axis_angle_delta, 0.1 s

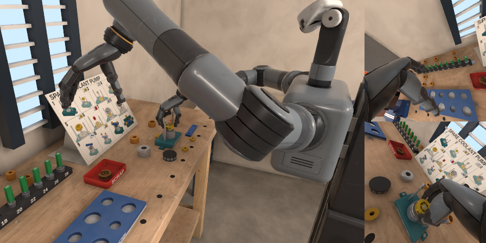R 600 -96 86, 0 1 -100, 79 62 0, 39, tips 16 17 124, 26 72 124, 6 72 125, -14 43 56. L 516 416 373, 0 0 -100, -79 -61 0, 96, tips 17 13 122, 29 -106 123, 6 -107 125, -18 -107 121. Base. Camera 68 860 588, 40 -82 -41, -89 -45 5

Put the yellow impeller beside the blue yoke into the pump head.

right position: 0.0 0.0 -1.0; rotation: 0.16 -0.96 -0.24 0.1; gripper: 2.4; thumb: 0.1 1.0 -0.1; index: 0.0 -0.5 -0.1; middle: 0.0 -0.6 -0.2; ring: 0.0 0.0 0.0
left position: 0.0 0.0 0.0
base: 0.0 0.0 0.0
